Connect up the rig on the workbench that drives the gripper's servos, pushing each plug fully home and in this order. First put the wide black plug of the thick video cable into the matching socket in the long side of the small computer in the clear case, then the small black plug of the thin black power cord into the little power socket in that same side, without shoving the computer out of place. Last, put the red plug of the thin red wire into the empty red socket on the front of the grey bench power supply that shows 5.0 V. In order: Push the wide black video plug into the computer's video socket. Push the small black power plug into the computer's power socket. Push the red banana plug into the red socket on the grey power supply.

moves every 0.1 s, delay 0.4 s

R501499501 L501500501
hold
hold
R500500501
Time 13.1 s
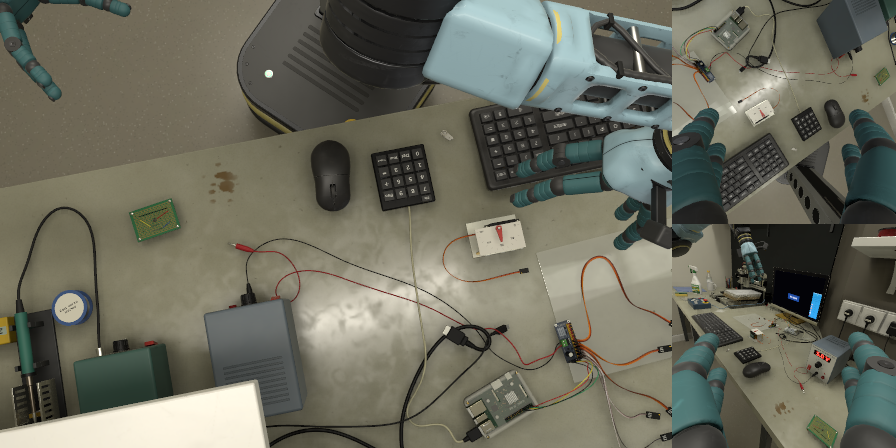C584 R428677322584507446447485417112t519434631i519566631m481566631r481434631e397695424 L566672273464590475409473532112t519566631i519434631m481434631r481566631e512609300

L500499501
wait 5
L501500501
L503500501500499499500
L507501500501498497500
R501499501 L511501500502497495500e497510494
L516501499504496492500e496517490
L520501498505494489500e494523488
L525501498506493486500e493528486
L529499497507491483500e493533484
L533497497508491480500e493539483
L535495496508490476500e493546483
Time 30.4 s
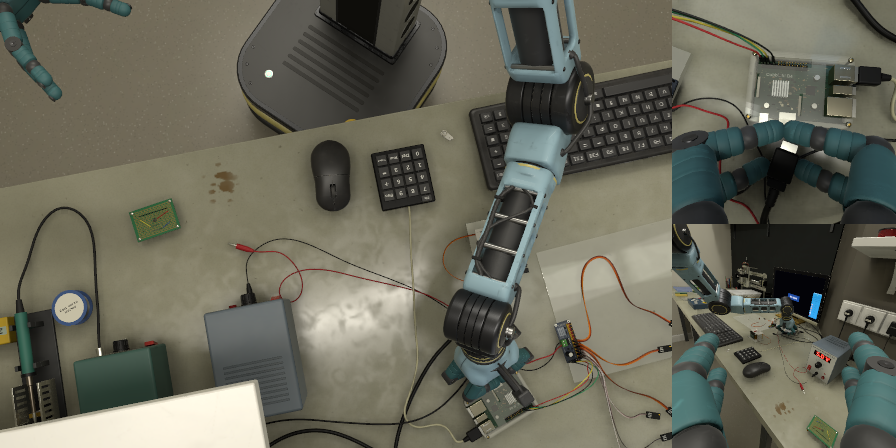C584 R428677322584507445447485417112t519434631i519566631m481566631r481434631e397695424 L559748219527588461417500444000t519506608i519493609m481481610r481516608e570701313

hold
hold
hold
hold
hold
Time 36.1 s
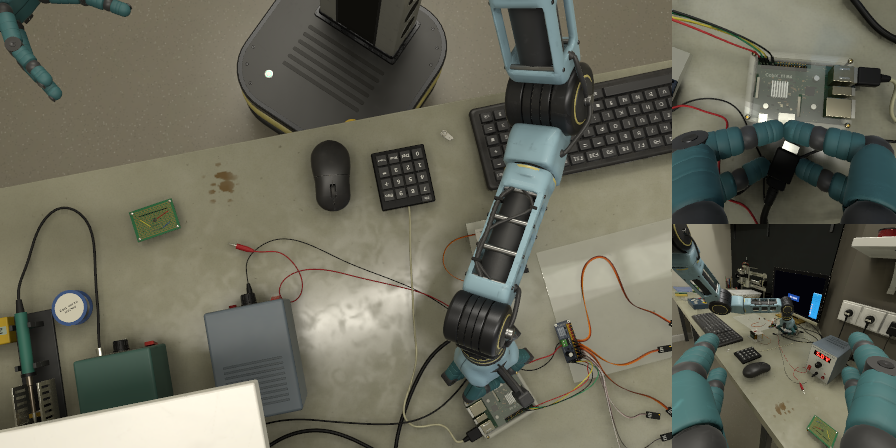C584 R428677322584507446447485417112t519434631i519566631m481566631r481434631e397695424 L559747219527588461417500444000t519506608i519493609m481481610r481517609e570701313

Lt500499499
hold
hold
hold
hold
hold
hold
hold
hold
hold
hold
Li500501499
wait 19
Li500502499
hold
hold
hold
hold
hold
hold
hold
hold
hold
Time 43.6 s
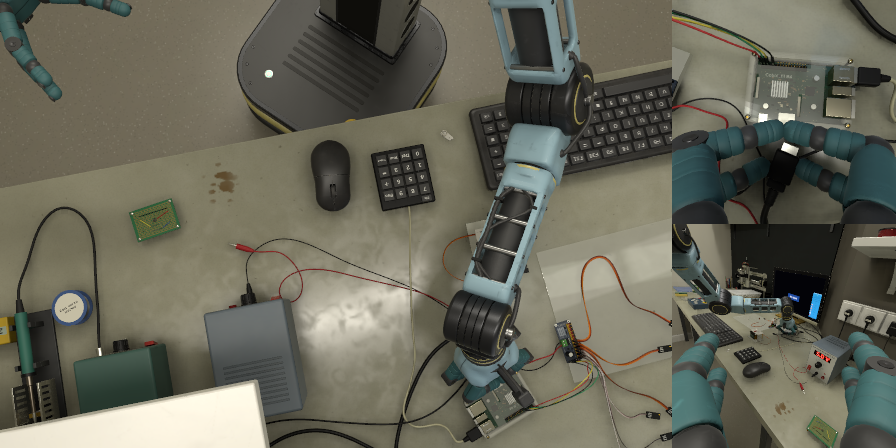C584 R428677322584507446447485417112t519434631i519566631m481566631r481434631e397695424 L559747219527588461417500444000t519506608i519493609m481481610r481517609e570701313

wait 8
L501499501501497499500
L502499500502494499500
L503500499503489498500
L505501498504485497500
L505500497505482496500
L505500497505481496500
L505500498505483496500t500496498i500506496m500507495r500494497
L504499499504486497500t500491494i500513489m500515489r500487491
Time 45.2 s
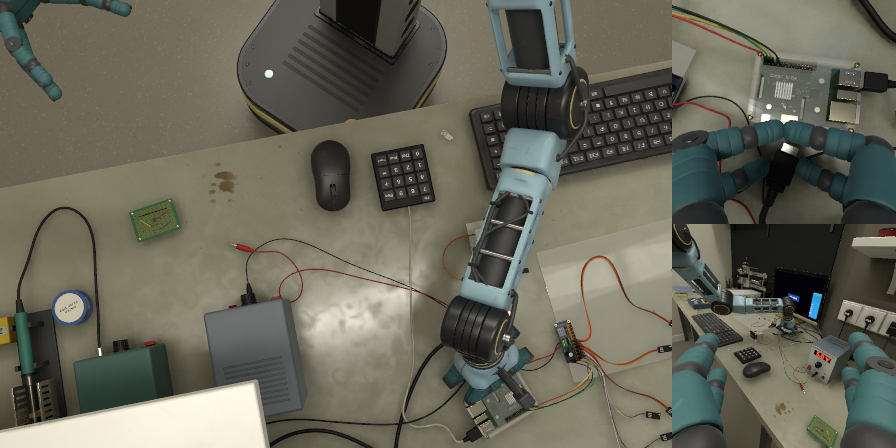C584 R428677322584507445447485417112t519434631i519566631m481566631r481434631e397695424 L560748219530589465422502438000t519506608i519493609m481481610r481517609e569701311

L502499499503491498500t500488490i500519483m500521483r500481485
Lt500488490i500518482m500521483
Li500518483
Lt500489491i500518483m500519485
hold
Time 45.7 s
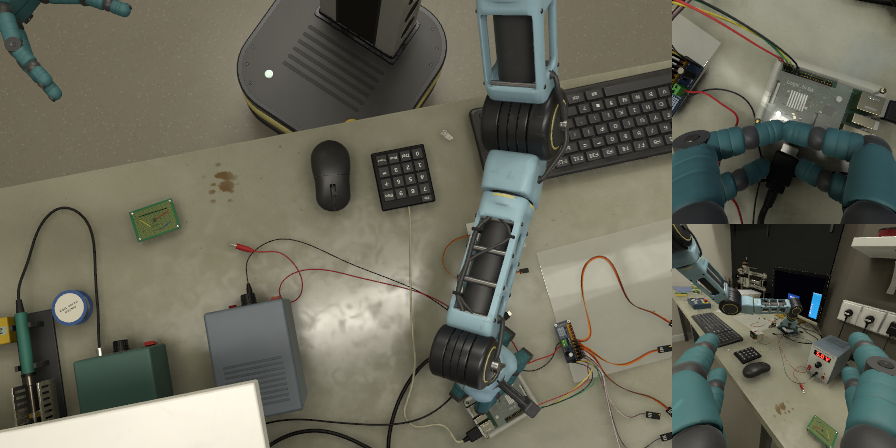C584 R428677322584507445447485417112t519434631i519566631m481566631r481434631e397695424 L562748218540589479437510423000t519504608i519494609m481482609r481516608e561699304

Lt500492494i500514487m500515489r500485489
Lt500496496i500509491m500511492r500489492
Lt500499498i500505495m500507496r500494496
L501499501498500500500t500502500i500500499m500502499r500498499
L501499500496501502500t500502501i500499499
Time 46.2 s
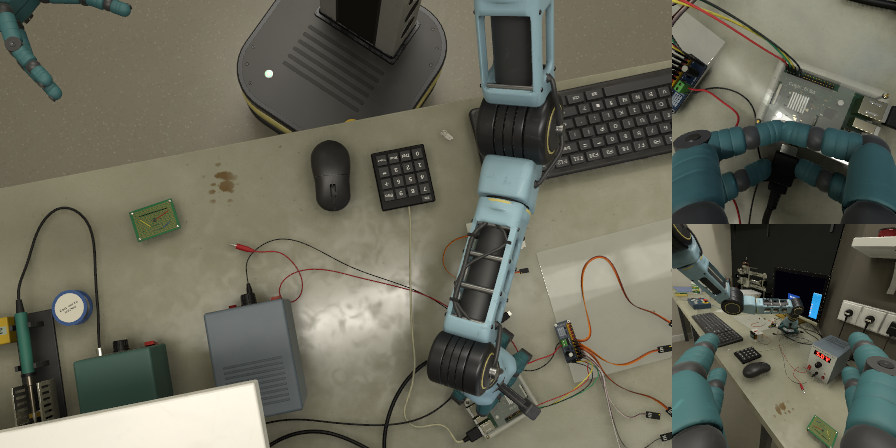C584 R428677322584507445447485417112t519434631i519566631m481566631r481434631e397695424 L562748218541589481439511421000t519504607i519495609m481483609r481516608e559698302

L502500499494503503500
L502500498492505505500t500499500i500501499
L502501498491506505500t500494497i500509494m500511493r500490495e516505513
L502500497491506505500t500490492i500516487m500518486r500484488
L502500496t500488490i500518483m500521483r500481485
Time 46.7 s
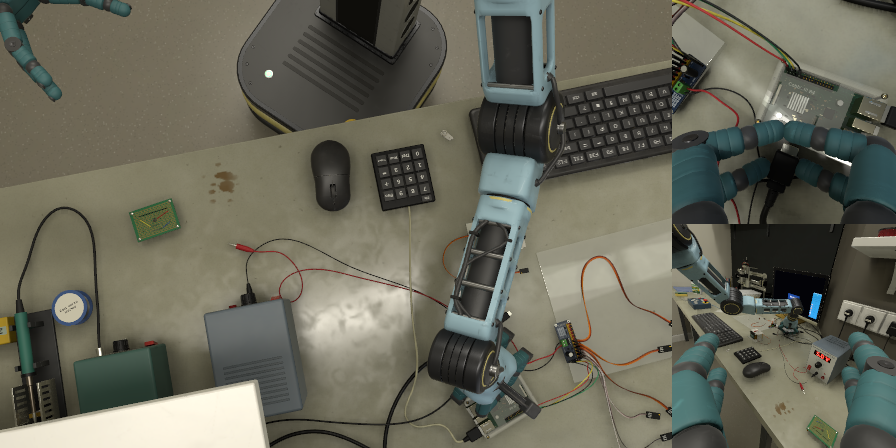C584 R428677322584507446447485417112t519434631i519566631m481566631r481434631e397695424 L562748218541589479439509422000t519507608i519493609m481481610r481516608e560698303

L503500496496502503500
L503501496i500517484
Lt500489492m500519485
L502502498i500518484
L502503499500500500500t500488492
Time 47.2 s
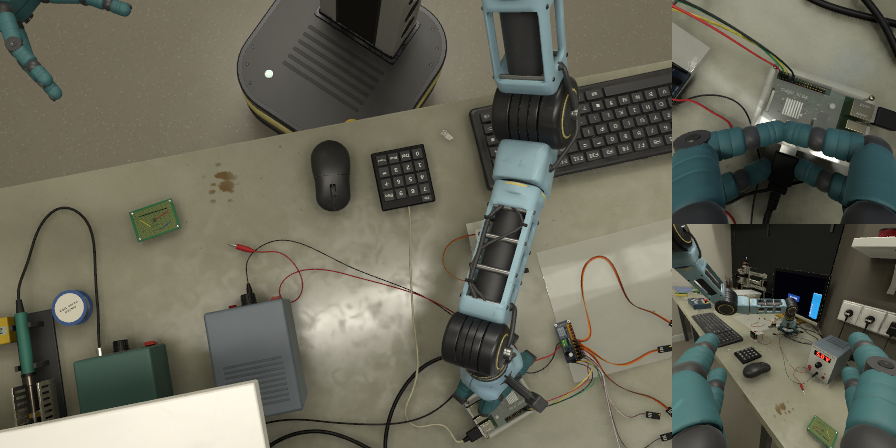C584 R428677322584507446447485417112t519434631i519566631m481566631r481434631e397695424 L562749216534588467433498426000t519504606i519495608m481483608r481515608e565700308

L501505499
L501506500i500519483
L501508500
L501509500
L502511499
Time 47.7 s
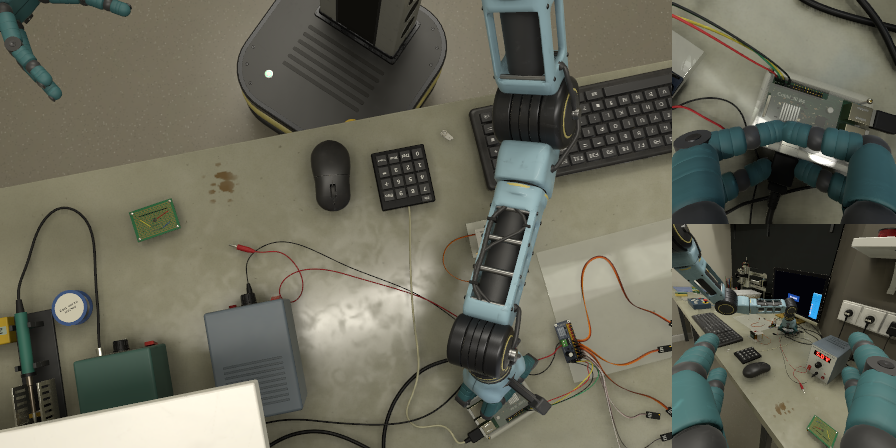C584 R428677322584507445447485417112t519434631i519566631m481566631r481434631e397695424 L563749215532588466433496426000t519504607i519495609m481483609r481515608e565700308

L502513499
Lt500488490
hold
hold
hold
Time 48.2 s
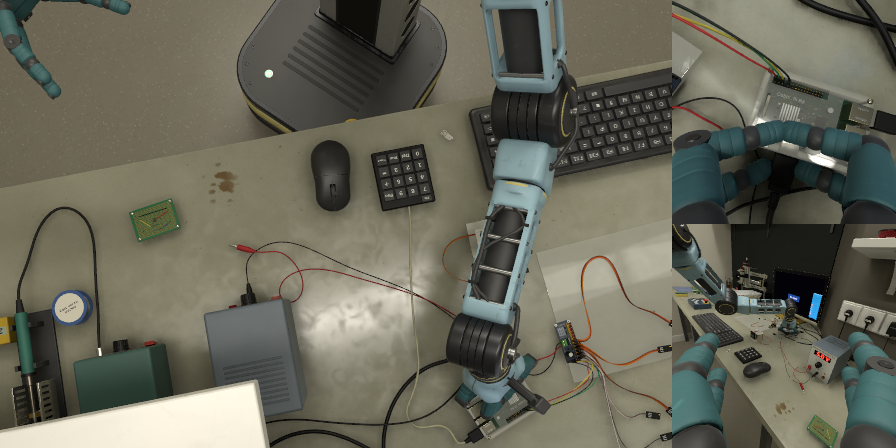C584 R428677323584507446447485417112t519434631i519566631m481566631r481434631e397695424 L563750215533588465433496426000t519504608i519495608m481483609r481515608e565700307

L502510499t500490493i500516487m500517487r500484488
L502507499t500502498i500503495m500508494r500493495
L502504499t500513501i500487501m500497499r500504500
L502502499t500516502i500482502m500493501r500509502
L501499500t500514503i500481503m500492501r500510502
L501499500t500515503i500483504m500493502r500510503
L501499501t500513502i500486503m500497501r500509503
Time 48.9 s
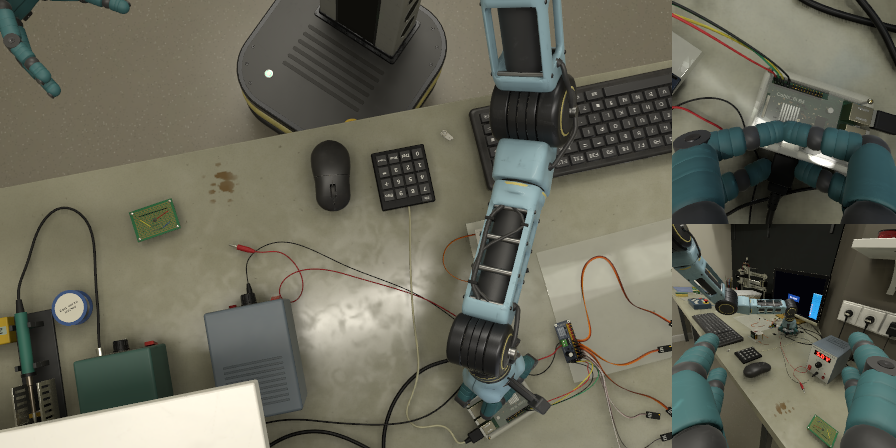C584 R428677323584507445447485417112t519434631i519566631m481566631r481434631e397695424 L563750215533588465433496426000t519505607i519495607m481483608r481515608e565700307

L502499500t500510501i500489502
L502497501t500506501i500491502m500501500r500505502
L501494502500500500500t500503500i500492502
L500488505500501500500t500500499
L498481509500503500500t500499500i500497501
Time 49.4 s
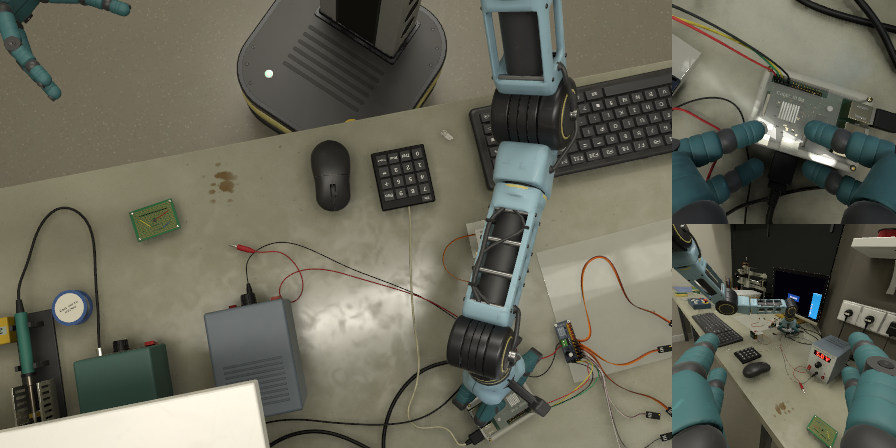C584 R428677322584507445447485417112t519434631i519566631m481566631r481434631e397695424 L563749214533588466432497426032t519525609i519477608m481475609r481524608e565700307

L497474516500506500500t500499500i500501500r500500499
L495470522500510500500i500501499r500499499
L495469527500512500500i500502499r500498499e525501520
L494470528500514500500
L495475525501512500500
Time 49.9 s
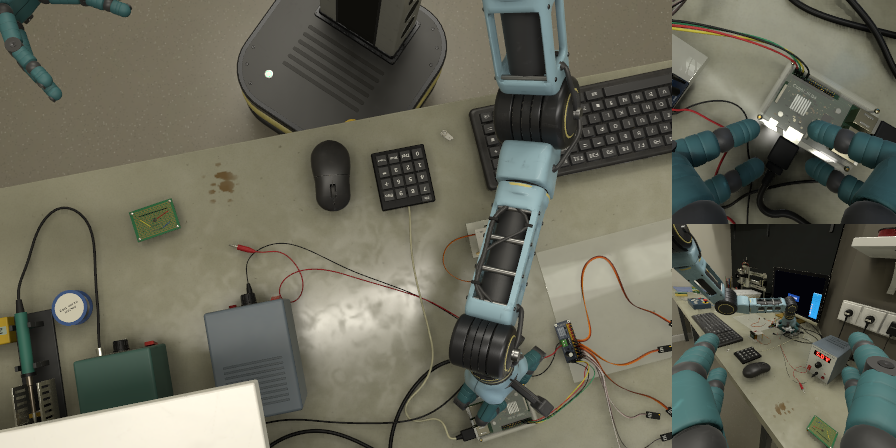C584 R428677322584507446447485417112t519434631i519566631m481566631r481434631e397695424 L563747215532588466432497427035t519525609i519474610m481476609r481526610e566700308

L496482519501509500500
L498489513501506500500
hold
hold
L500499502
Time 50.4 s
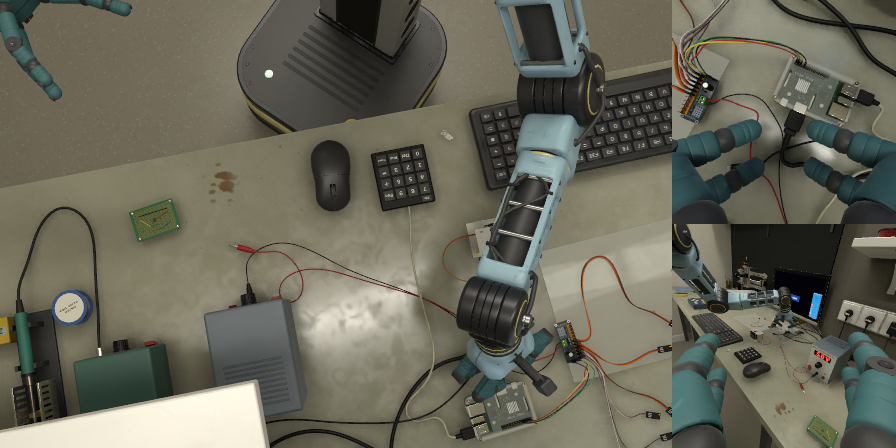C584 R428677322584507446447485417112t519434631i519566631m481566631r481434631e397695424 L561735224527588461422496438032t519524609i519476609m481476609r481524609e575701316

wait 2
L500500502501502500500t500495500i500505500m500505500r500495500
L501501503503505499500
L502502505506511498500t500495500i500505500m500505500r500495500
L503503507509517496500t500495500i500505500m500505500r500495500
L504504509512523495500t500497498i500505497m500505497r500495497
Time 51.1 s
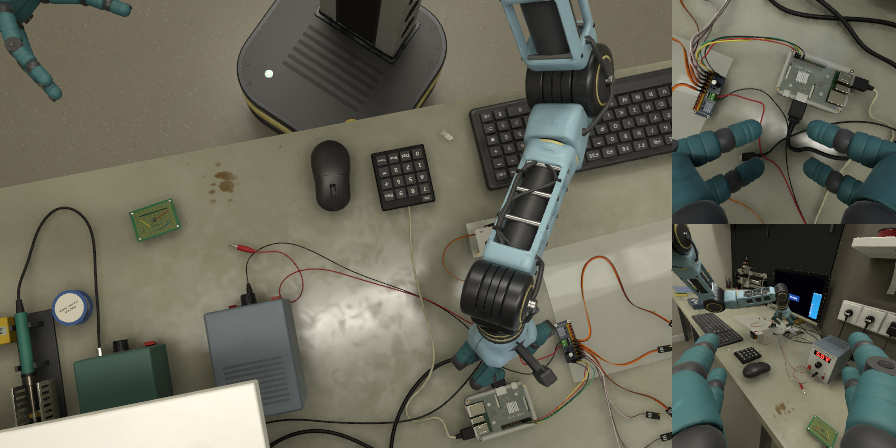C584 R428677322584507446447485417112t519434631i519566631m481566631r481434631e397695424 L561733227525588460419497442032t519524609i519476609m481476609r481524609e577700318

L504504511514527494500t500498500i500503500m500503500r500497500
L505505512516530493500t500497498i500505497m500505497r500495497e517484495
L505506513517532493500t500500501i500500501m500500501r500500501
L505506513517533493500
L505506514518533493500t500501501
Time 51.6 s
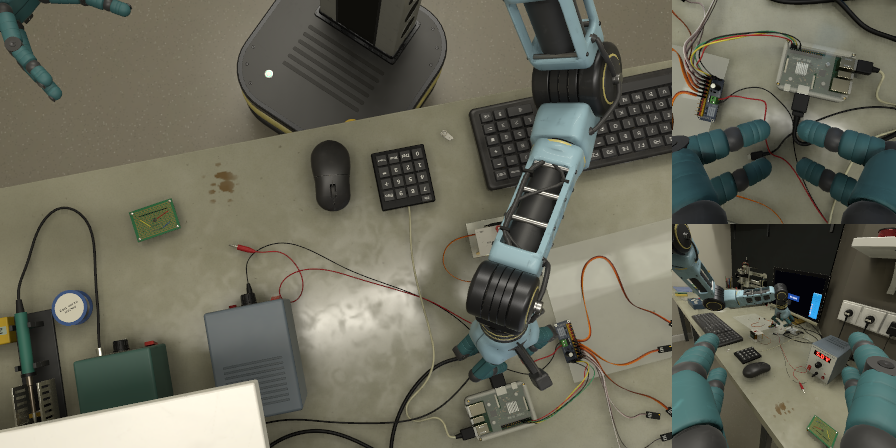C584 R428677322584507446447485417112t519434631i519566631m481566631r481434631e397695424 L561734229522591464411504455018t519517609i519483609m481483609r481517609e579699317

L505506514518533492500
L505505514518533492500
L505506513517533493500
L505505513517532493500
L505506513517532493500
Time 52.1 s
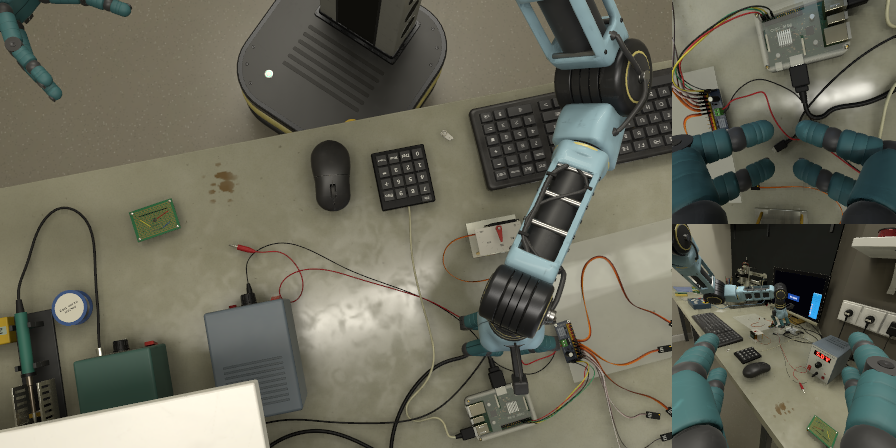C584 R428677322584507446447485417112t519434631i519566631m481566631r481434631e397695424 L563737233518595476402518497016t519516609i519485608m481485608r481516609e585693316

L504506513517532493500
L504505512516529493500
L503504511514525494500
L502503509511520495500
L502502507508514497500
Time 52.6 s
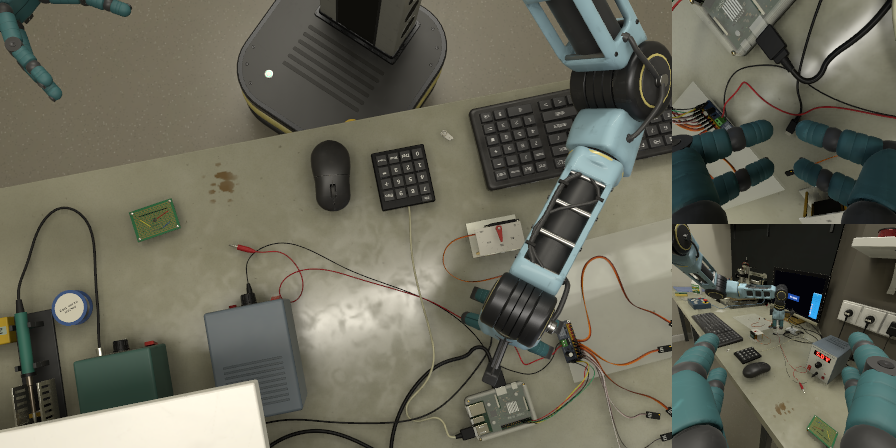C584 R428677322584507446447485417112t519434631i519566631m481566631r481434631e397695424 L564739239521597489413524544016t519516609i519484609m481484609r481516609e588688313

hold
L501500503502504499500
hold
hold
hold
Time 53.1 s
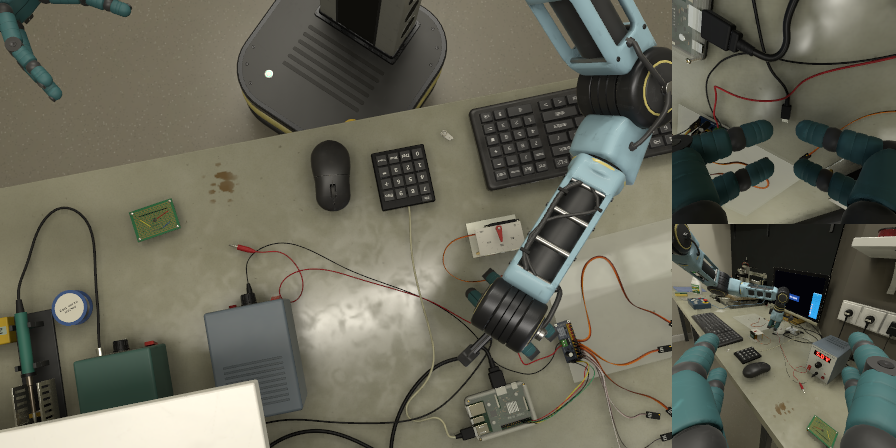C584 R428677322584507445447485417112t519434631i519566631m481566631r481434631e397695424 L566741242527596499434519573016t519516609i519484609m481484609r481516609e588684310

L501502501
L503506500500501500500
L505512500
L507516500500502500500
L507518501
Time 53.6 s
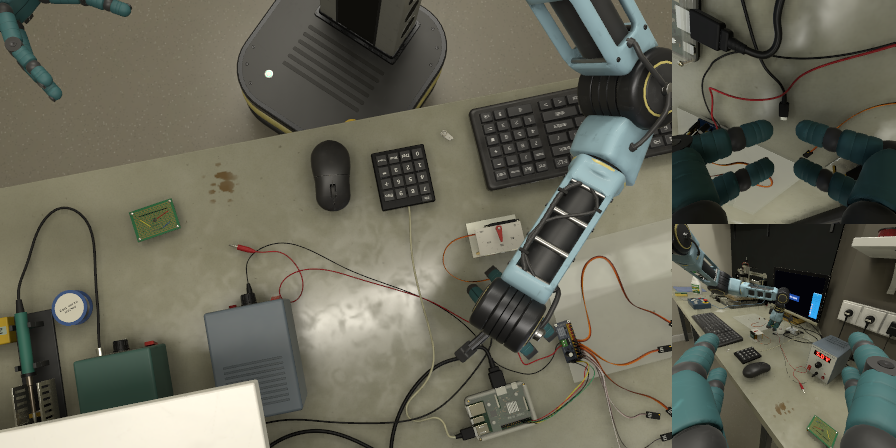C584 R428677322584507446447485417112t519434631i519566631m481566631r481434631e397695424 L566742243528596500437518575016t519516609i519484609m481484609r481516609e589684310

L506517501500502500500
L503514501
L502511501
L500508501
L500505501
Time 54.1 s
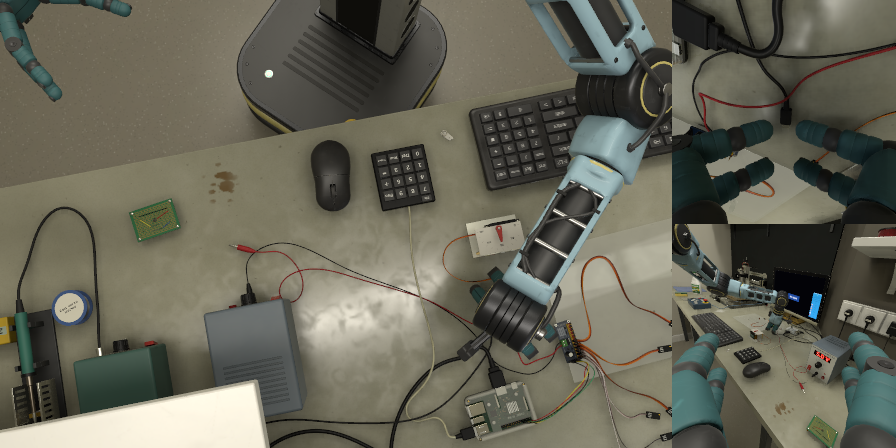C584 R428677322584507446447485417112t519434631i519566631m481566631r481434631e397695424 L568747243528596499438518577016t519516609i519484609m481484609r481516609e588685310

hold
hold
L500500501
hold
hold
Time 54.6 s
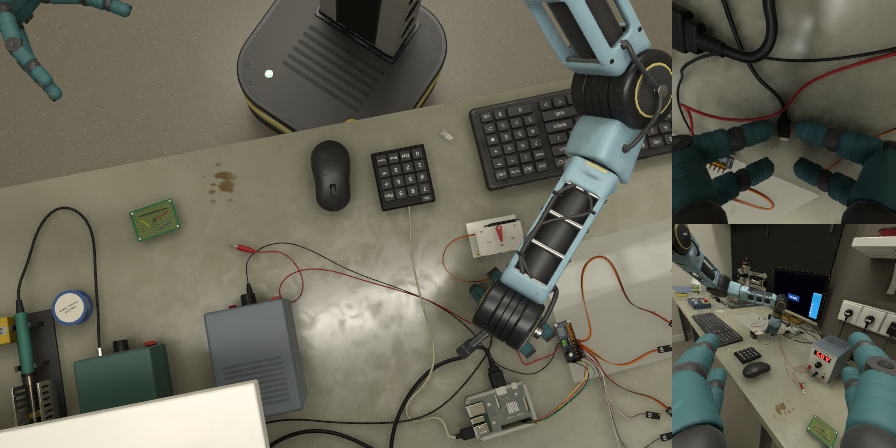C584 R428677322584507446447485417112t519434631i519566631m481566631r481434631e397695424 L568751243527596499439518577016t519516609i519484609m481484609r481516609e588686311

Lt500495500i500505500m500505500r500495500
hold
Lt500495500r500495500
Lt500495500i500505500m500505500r500495500
Lt500495500i500505500m500505500r500495500
Lt500495500r500495500
Lt500501500i500499500m500505500r500495500
Lt500499498i500502498m500501499r500499499
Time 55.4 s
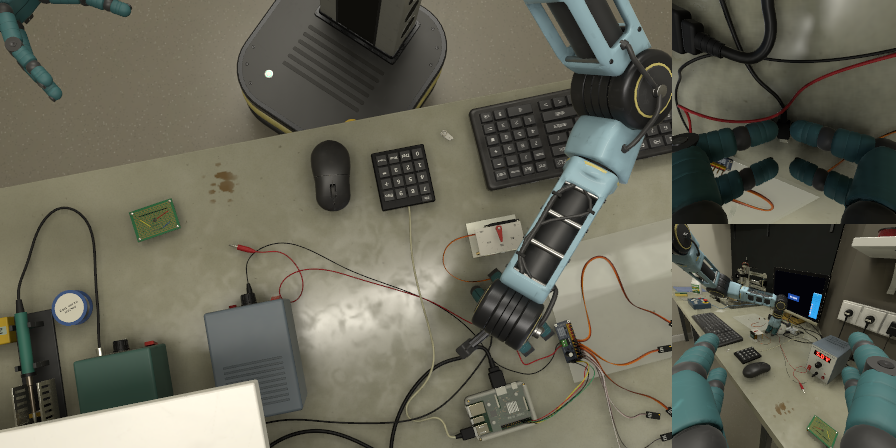C584 R428677322584507446447485417112t519434631i519566631m481566631r481434631e397695424 L568751243527596499439518577007t519511609i519488609m481488609r481512609e587686311

Lt500498497i500505496m500502497r500498497
Lt500497498i500505497m500502497
hold
hold
hold
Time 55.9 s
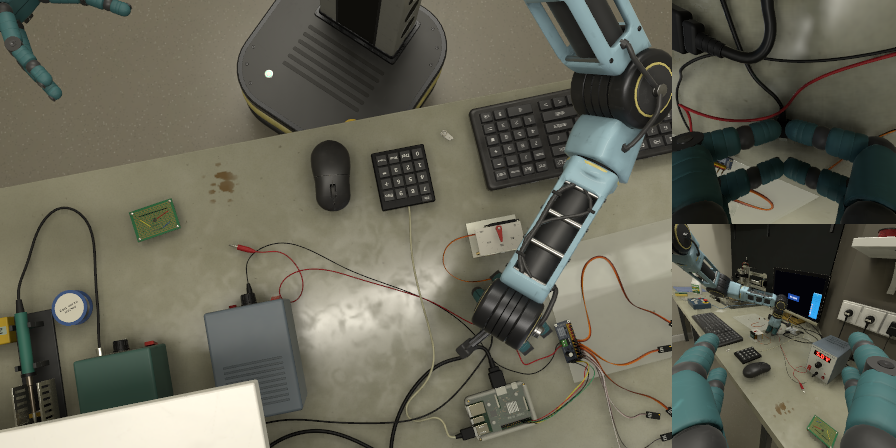C584 R428677322584507446447485417112t519434631i519566631m481566631r481434631e397695424 L568751243527596499439518577003t519509609i519490609m481493609r481507609e587686311

L501498501t500497499i500506496m500503498r500497498
L501496501i500507496m500504498r500496498
L501493501t500496498i500508495m500505497r500495497
L500489500499501500500i500508494
L500486499499505500500t500495496i500509493m500506496r500494496
L501485497500510500500e508488498
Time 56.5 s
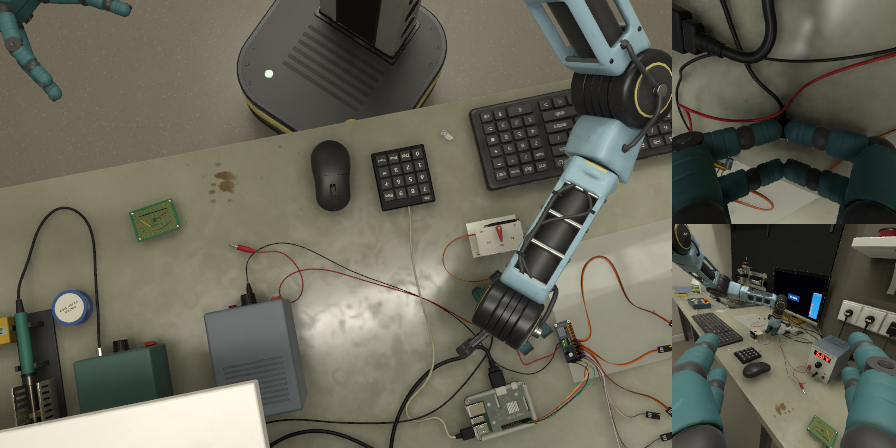C584 R428677322584507446447485417112t519434631i519566631m481566631r481434631e397695424 L568751243527596499439518577001t519508608i519491609m481494607r481506607e587686311

L502485494500517500500
L503486491500524500500
L503488489500529500500t500496498m500505497r500495497
L503489488500533500500t500495498m500506496r500494496
L502491487499534501500i500510492
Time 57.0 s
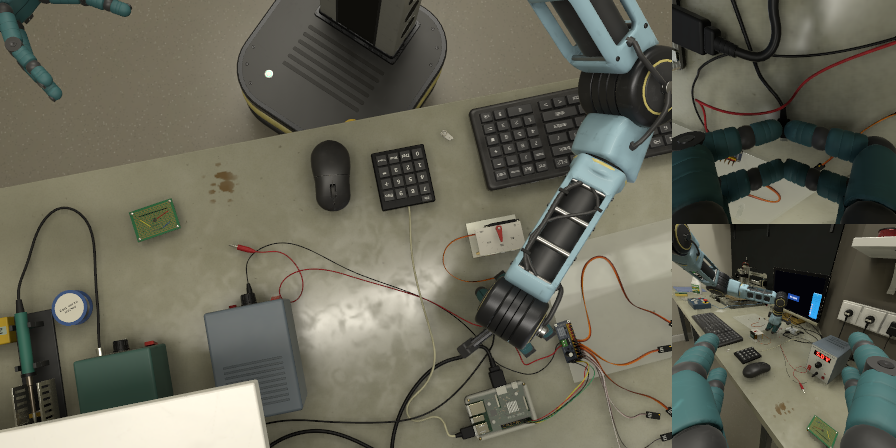C584 R428677322584507446447485417112t519434631i519566631m481566631r481434631e397695424 L569747242527596497444518581001t519508608i519491609m481494607r481506607e589685311

L501493487499535501500t500495497
L501495486499535500500
L501496486499536500500
L501497486499536500500
L500498486499536500500
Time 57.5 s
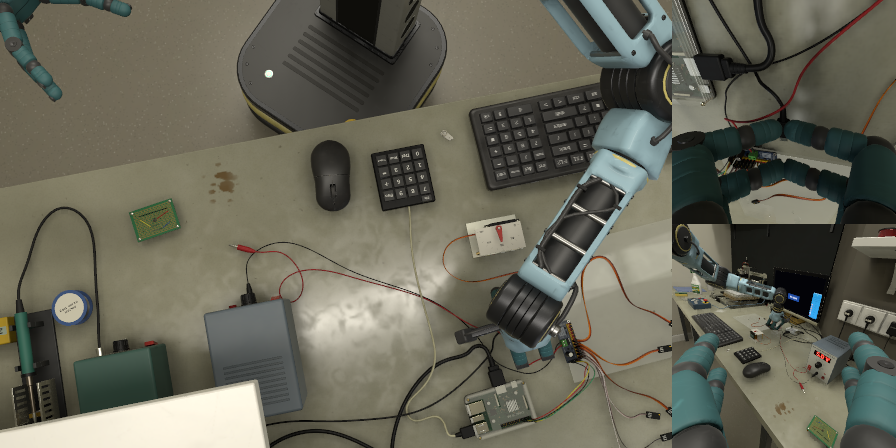C584 R428677322584507446447485417112t519434631i519566631m481566631r481434631e397695424 L570743237524596486479519596001t519508609i519491610m481494607r481506607e593678310

L500498486499535500500
L499499486499535501500
L499500487499535501500
L498500487499535501500
L497500487499536500500
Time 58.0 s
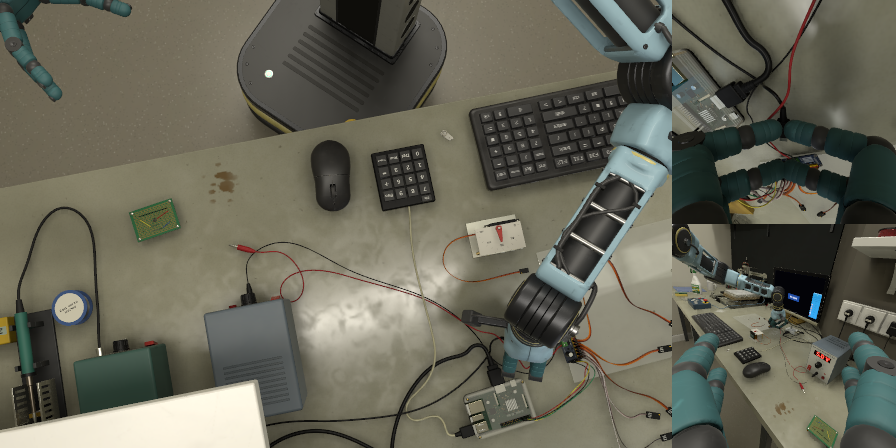C584 R428677322584507446447485417112t519434631i519566631m481566631r481434631e397695424 L570742231515596476525520595001t519508609i519491610m481494607r481506607e596674311

L497500487499536500500
L497501488499536500500
L497501488499535501500
L496503489499533501500
L497505489499529500500
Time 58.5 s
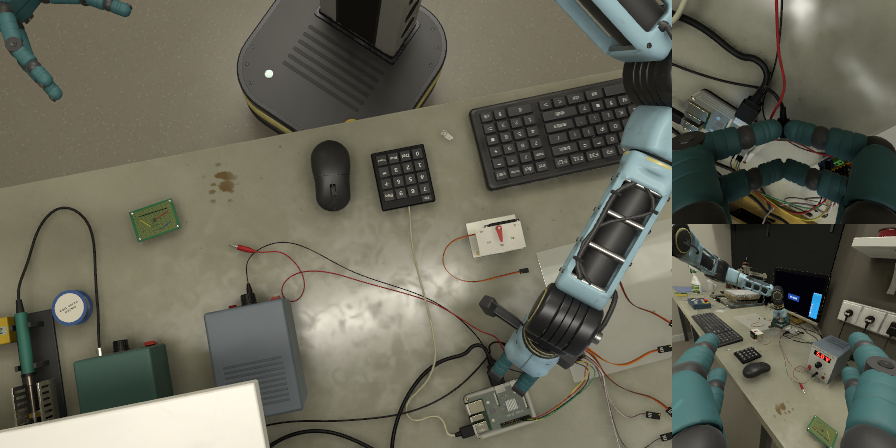C584 R428677322584507446447485417112t519434631i519566631m481566631r481434631e397695424 L569742225502596471565521573001t519508609i519491610m481494607r481506607e597671310

L498508491499523500500
L499509492500517500500
L499508495500510500500
L499507497
hold
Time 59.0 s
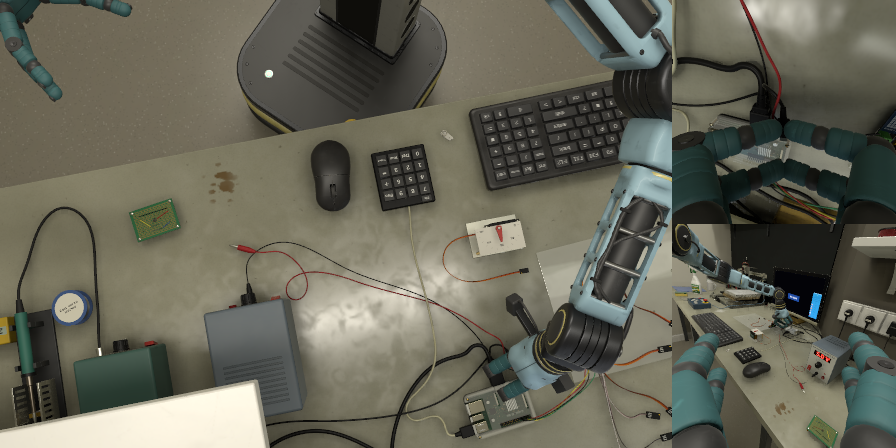C584 R428677322584507445447485417112t519434631i519566631m481566631r481434631e397695424 L567744221489596473590521538001t519508609i519491610m481494607r481506607e594673308

hold
L500500501t500494496i500510493
hold
hold
L500500500502500499500t500495497i500509494m500505497
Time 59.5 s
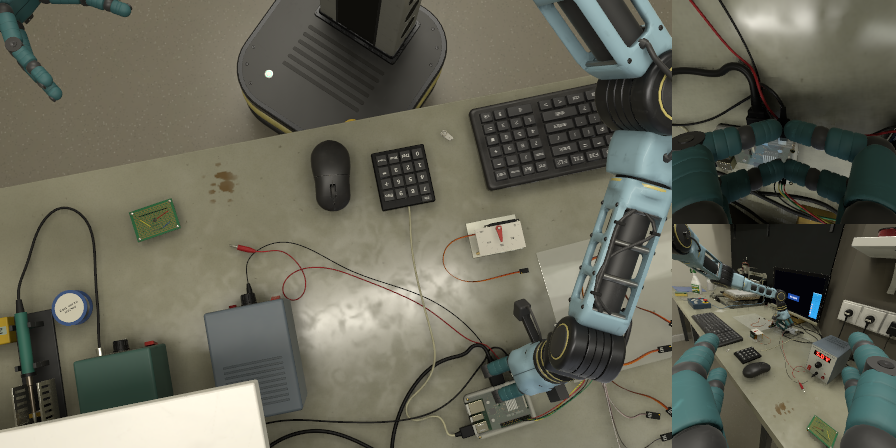C584 R428677322584507445447485417112t519434631i519566631m481566631r481434631e397695424 L567747218486596474594521527001t519508609i519491610m481494607r481506607e591676306

L501500499504500499500t500497498i500506496m500503499r500497499
L501502497507501498500i500505496m500502499r500498499
L501502495509501497500
L500502494
L499501494505501498500
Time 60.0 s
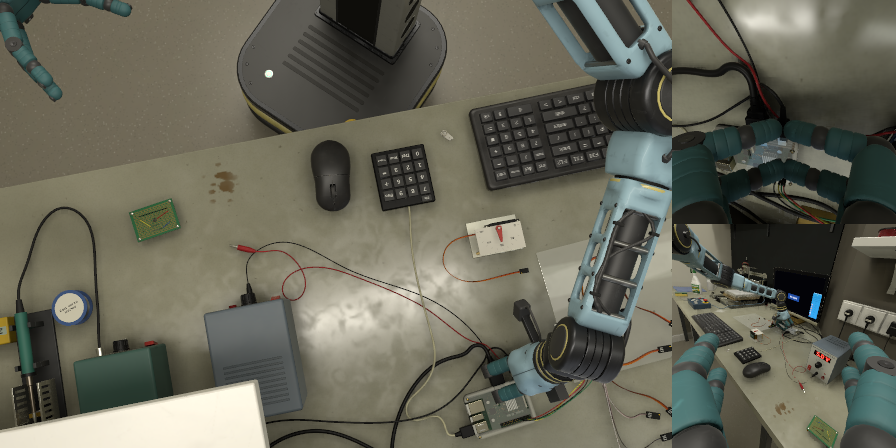C584 R428677322584507446447485417112t519434631i519566631m481566631r481434631e397695424 L567747218486596475594521528001t519507609i519491610m481494608r481506608e590677306

L500500496i500506496m500503498r500497498
L500500497
L501501499
L501503499
L501505500
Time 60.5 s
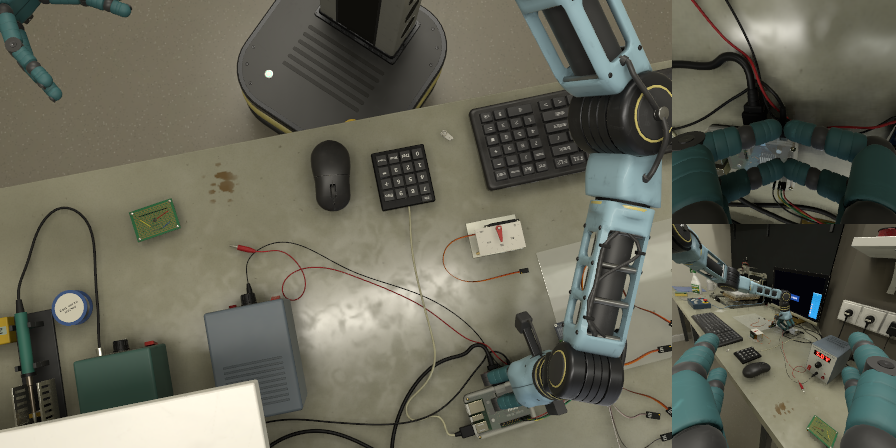C584 R428677322584507445447485417112t519434631i519566631m481566631r481434631e397695424 L568748216488598484595516528001t519507609i519491610m481494608r481506608e583679300

L501506500t500496498i500507495m500504497r500496498
L500508500t500496497i500508494m500505497r500496497
L500510499t500495496i500509493m500506496r500495497
L500511499i500510492r500494497
L501512499t500494496m500506497
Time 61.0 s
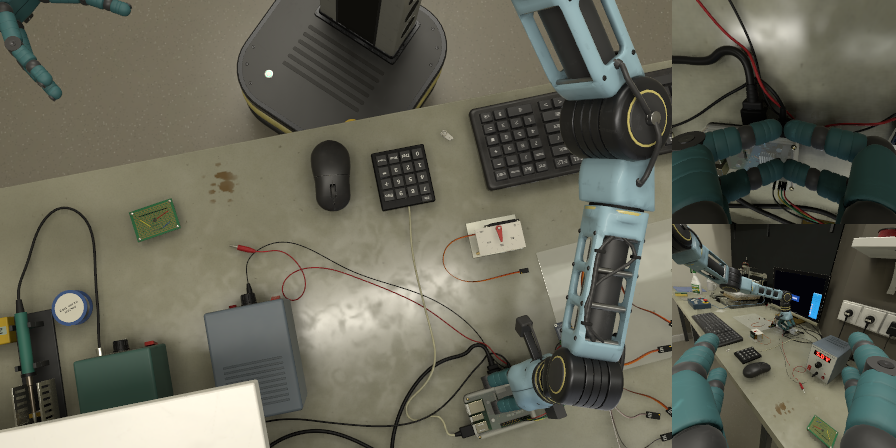C584 R428677322584507445447485417112t519434631i519566631m481566631r481434631e397695424 L568749215489598484595515528001t519508609i519491610m481494608r481506607e581679299

L501512499
Li500510493
hold
hold
L502509499t500496497i500508495m500504499r500496499
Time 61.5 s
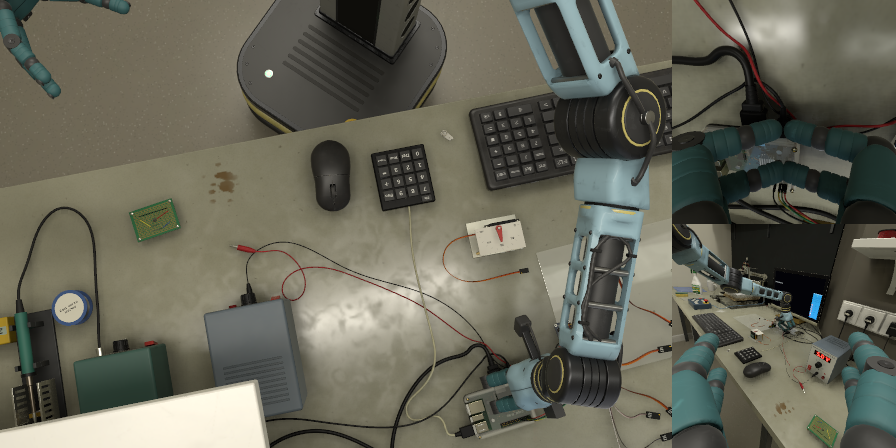C584 R428677323584507446447485417112t519434631i519566631m481566631r481434631e397695424 L568749215489598484595516528001t519508609i519491609m481495605r481505605e580680298

L502506499t500498499i500503499m500501500r500499500
L502504499t500501500i500499500m500499500r500501500
L501502499t500504500i500496500m500497500r500503500
L501501500t500506500i500494500m500495500r500505500
L501499500t500509500i500491500m500493502r500508503
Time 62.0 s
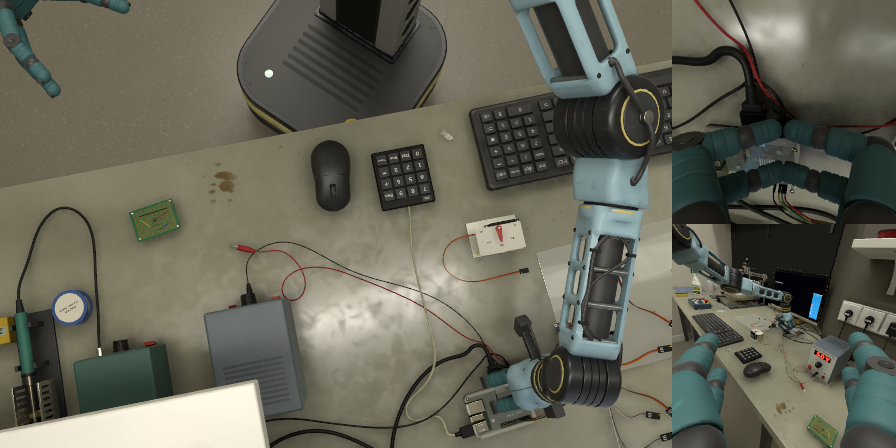C584 R428677323584507445447485417112t519434631i519566631m481566631r481434631e397695424 L568750215489598484595516528001t519507609i519490609m481494605r481505605e579680298

Lt500506500i500491501m500492504r500510505
L500497501i500492501m500491506r500512507
L500497502500500502500r500512508
L500496503499500504500m500497502r500511507
L498495505499499507500i500501500m500501500r500510506
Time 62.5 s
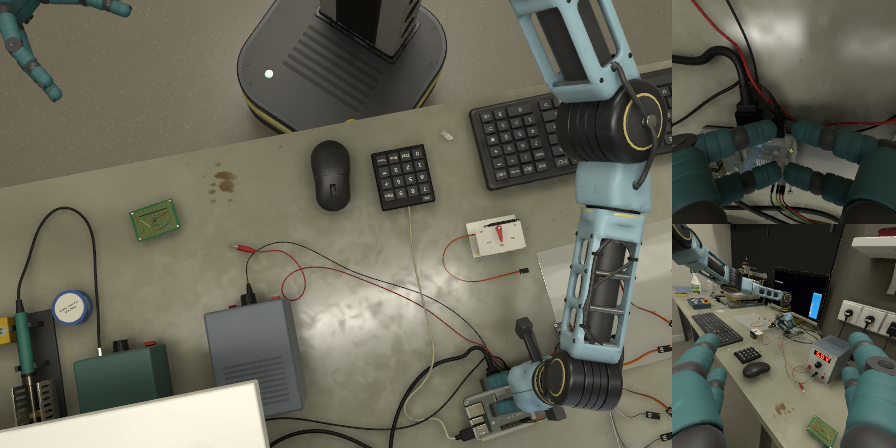C584 R428677322584507446447485417112t519434631i519566631m481566631r481434631e397695424 L568750215489598484595515528013t519515609i519485609m481489605r481508603e580680298

L496493507498499508500i500504500r500508506
L491489509498500507500r500500501
L486487512498500505500r500495498
L480487515500500501500r500494497
L476487518501500498500
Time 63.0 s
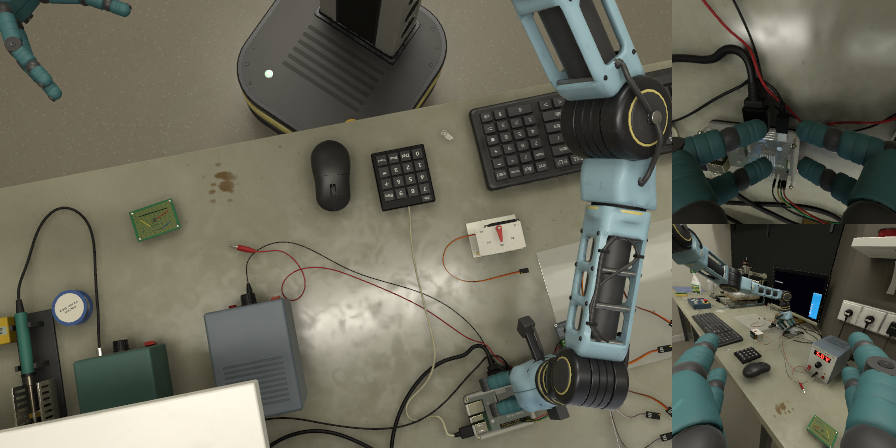C584 R428677322584507446447485417112t519434631i519566631m481566631r481434631e397695424 L568748215485597484594519528021t519517609i519480609m481483609r481521611e581679299

L472485519502502495500
L470483520502504493500
L469479519502508494500
L471477518501510496500
L476478514501510498500
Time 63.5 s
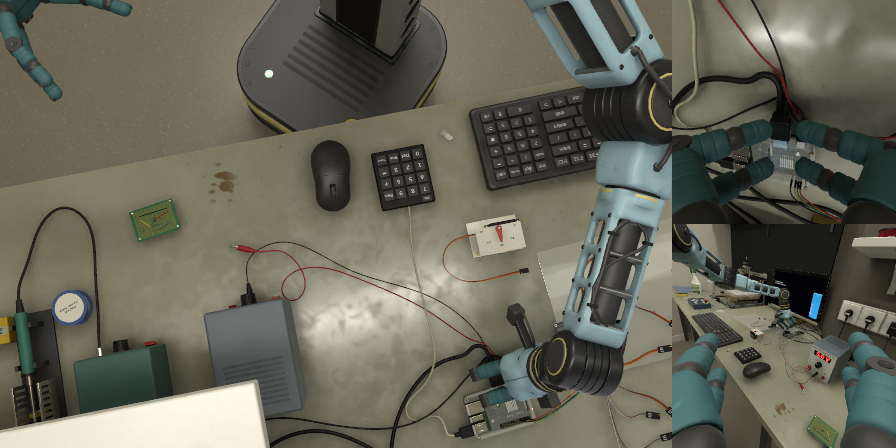C584 R428677322584507446447485417112t519434631i519566631m481566631r481434631e397695424 L561744220482597482593523528017t519517609i519484609m481484609r481517610e587678303

L483482511501509499500
L490488507
hold
hold
hold
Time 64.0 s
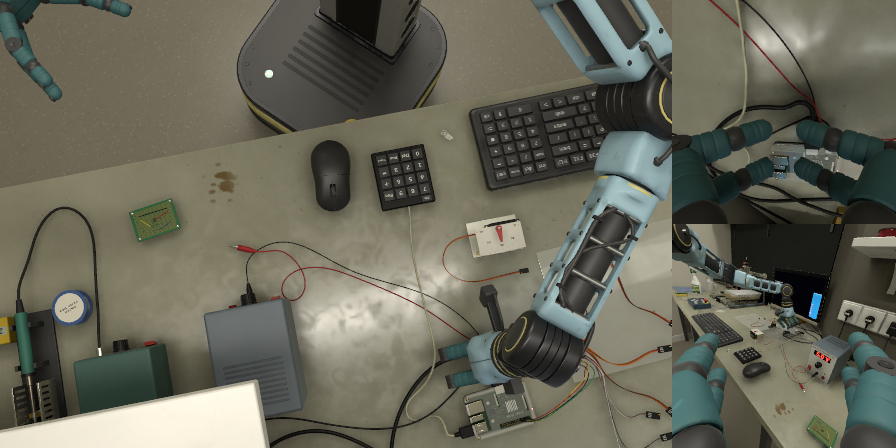C584 R428677322584507446447485417112t519434631i519566631m481566631r481434631e397695424 L551736226487598485597516519017t519517609i519484609m481484609r481516609e590674303

hold
Rt500498499i500502499m500502499r500498499
Rt500491496i500510496m500510496r500490496
Rt500481489i500520489m500520489r500480489
Rt500476484i500525484m500525484r500475484
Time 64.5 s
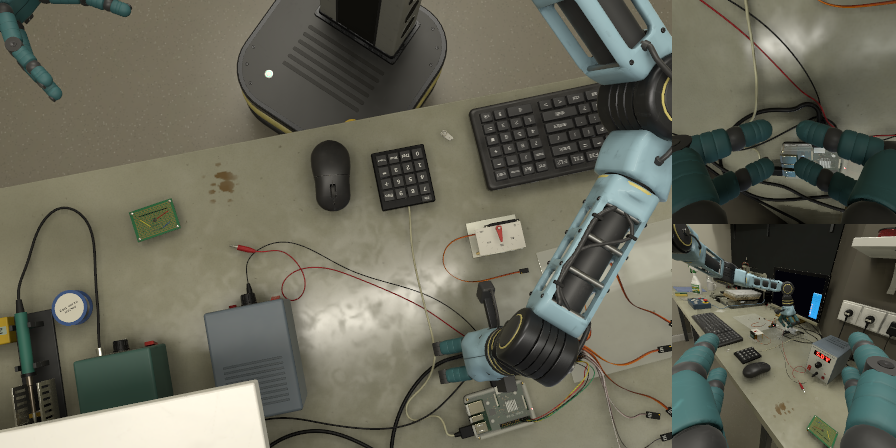C584 R428677322584507446447485417112t519434631i519566631m481566631r481434631e397695424 L549734227487598486598515515017t519517609i519484609m481484609r481516609e590673303

Rt500480486i500521485m500521485r500479485
Rt500488491
hold
hold
hold
